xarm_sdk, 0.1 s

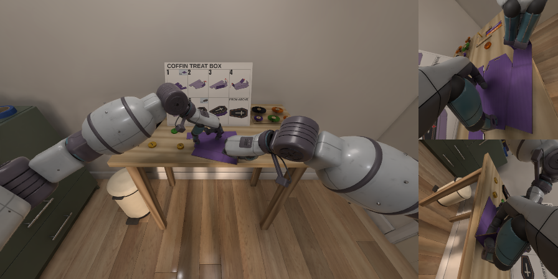R 654 -107 30, 52 -9 -85, 30 95 8, 0, tips 24 43 133, 28 61 134, 9 55 79. L 762 4 20, 19 2 -98, -31 95 -4, 44, tips 17 -14 152, 21 -103 153, 8 -54 93. Base. Head 0 40. Camera 253 0 445, 77 0 -64, 0 -100 0
right.set_servo_cartesian([653.9, -106.7, 29.8, 174.9, 31.5, 160.0])
right.set_gripper_position(0)
right.move_thumb(24.0, 42.5, 132.8)
right.move_index(28.4, 61.4, 134.0)
right.move_middle(8.7, 55.2, 79.5)
left.set_servo_cartesian([761.6, 3.7, 20.0, -177.8, 11.0, -161.4])
left.set_gripper_position(316)
left.move_thumb(16.7, -14.1, 151.6)
left.move_index(21.0, -103.0, 152.8)
left.move_middle(8.4, -54.5, 93.4)
base.move(0.0, 0.0, 0.0)
head.move(-0.3, 40.1)

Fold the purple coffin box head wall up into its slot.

right.set_servo_cartesian([657.6, -102.6, 25.4, 183.5, 30.5, 164.4])
right.set_gripper_position(3)
right.move_thumb(25.1, 48.0, 130.9)
right.move_index(29.5, 56.9, 131.5)
right.move_middle(8.7, 55.2, 79.3)
left.set_servo_cartesian([762.5, 4.6, 6.2, -178.2, 10.6, -161.8])
left.set_gripper_position(207)
left.move_thumb(17.9, -19.6, 151.5)
left.move_index(23.5, -98.3, 153.1)
left.move_middle(8.7, -54.2, 92.7)
base.move(0.0, 0.1, 0.0)
head.move(-0.4, 40.0)
